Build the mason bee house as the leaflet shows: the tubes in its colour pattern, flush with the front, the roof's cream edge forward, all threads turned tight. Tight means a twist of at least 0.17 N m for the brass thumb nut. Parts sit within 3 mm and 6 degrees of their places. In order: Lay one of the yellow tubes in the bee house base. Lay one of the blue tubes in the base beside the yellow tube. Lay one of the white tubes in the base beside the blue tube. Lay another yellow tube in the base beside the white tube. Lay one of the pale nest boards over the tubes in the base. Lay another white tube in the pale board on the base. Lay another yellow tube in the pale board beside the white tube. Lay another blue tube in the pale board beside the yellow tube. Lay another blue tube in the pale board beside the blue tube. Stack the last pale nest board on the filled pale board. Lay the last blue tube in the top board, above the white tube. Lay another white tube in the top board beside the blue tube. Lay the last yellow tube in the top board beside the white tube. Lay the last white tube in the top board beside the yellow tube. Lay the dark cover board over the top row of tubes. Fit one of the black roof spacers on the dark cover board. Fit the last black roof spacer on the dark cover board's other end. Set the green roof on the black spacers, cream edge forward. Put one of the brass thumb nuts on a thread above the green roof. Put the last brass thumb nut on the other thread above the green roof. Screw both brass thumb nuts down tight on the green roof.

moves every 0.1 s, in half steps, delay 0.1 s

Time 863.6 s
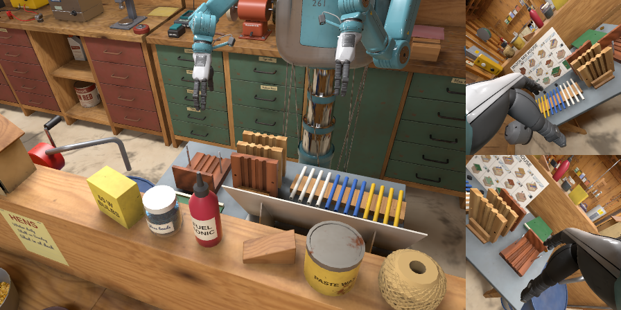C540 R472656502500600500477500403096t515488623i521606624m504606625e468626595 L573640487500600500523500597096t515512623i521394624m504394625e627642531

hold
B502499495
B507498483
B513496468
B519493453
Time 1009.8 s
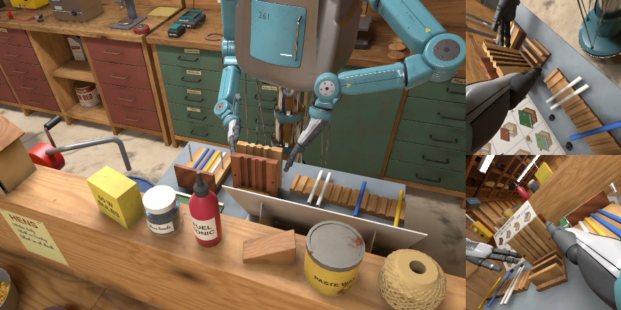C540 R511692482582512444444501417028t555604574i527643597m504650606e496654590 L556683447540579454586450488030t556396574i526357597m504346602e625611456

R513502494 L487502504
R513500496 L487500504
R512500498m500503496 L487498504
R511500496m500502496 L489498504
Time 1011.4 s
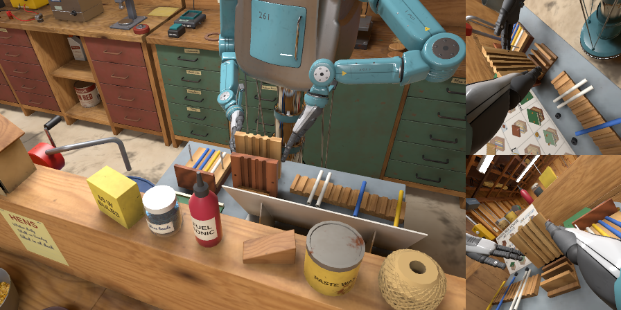C540 R513679481581514443442505419032t555604574i526646594m505654598e485652597 L553670449541579455585449488029t556396574i526357597m505349605e623609453

R502460525520496489500i501496505m500498504e320448486 L483486530506502499500
R497470530522496490500e319426457 L483492530506502501500
R492484533526496488500i501494507m500496505e360424454 L483496530506502501500m500491487
R491482531527496486500i502495506m500496506e399430461 L482496533506504501500m499490486
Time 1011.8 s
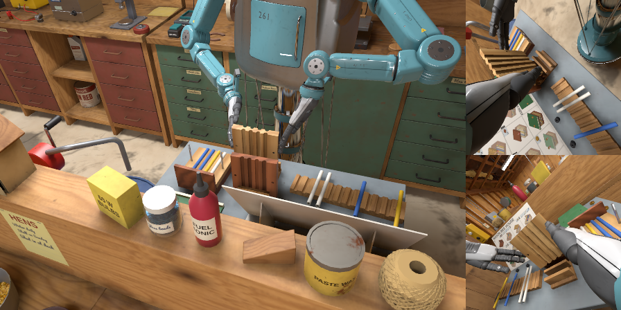C540 R511673487582517445442523422032t555604574i526646594m505655598e452639592 L551669454543580458584447486029t556396574i526357597m505349604e619611453

R493476531531496487500i502495506e415430465 L481496537508504499500m499492488
R491472531533494485500i502494506m500496505e423424463 L477496539508502499500
R487472528535494486500m499496505e430418460 L476496536508502499500m500492489
R486472520533494485500e437412451 L474496532508504499500
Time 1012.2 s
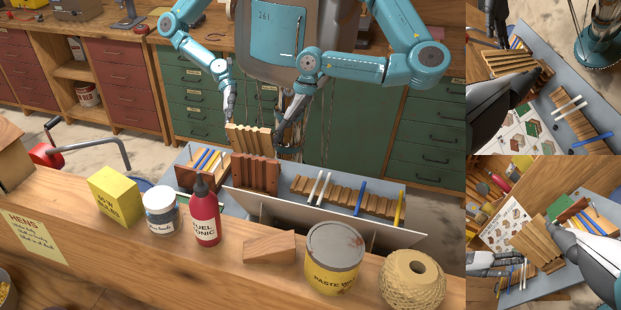C540 R507668494582522448444547431031t555604574i526645595m505655600e435624586 L548668462545581461582446482029t556396574i526357597m504348601e613614452

R488474512531492485500i502493508m499496505e444400434 L471498526508504499500m500492490
R483476505529492485500e450378414 L468498521508502501500
R476476500531494485500i503492508m500495506e464362403 L462498518508502501500m500492491
R470478497533494485500i503492508m500495507e481360410 L459496513510504502500
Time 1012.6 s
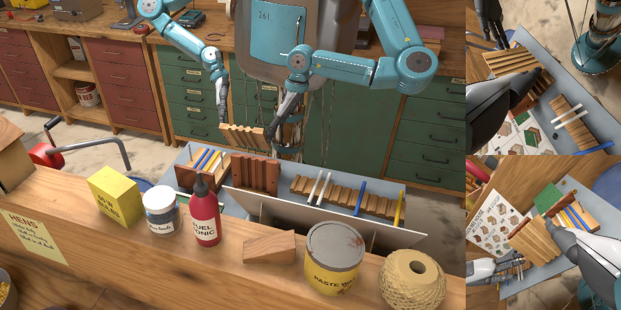C540 R501664496584525453450566445031t555604574i526644596m504655600e425600570 L542668466546581465581445479029t556396574i526357597m504348602e606617452

R463478490533494483500i503492508e496368426 L454496508510504502500m500491489
R458478483533494483500e507390446 L451498504510504502500m500492490
R453480476533496483500i502493507e510410463 L445498501508504501500
R450482469533496483500m499496505 L440496494508504501500m500491490
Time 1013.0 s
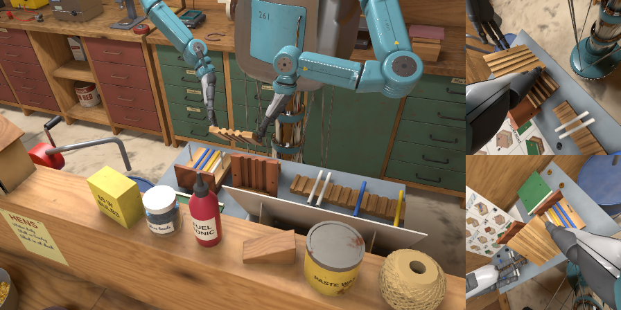C540 R491660493587527458457583464029t555604574i527642598m505653603e426576558 L534669466548582469579444475028t556396574i526357597m504349604e597619452

R446486462533496483500i502494506m499496504 L437496489510504502500m500491489
R442486458533496483500 L436498485510504502500m500490488
R443488456533496483500m498497503e504506487 L434498483510502502500m500489485
R441488453533498483500i501495505e502526488 L432498480510502504500m500488484e467496503
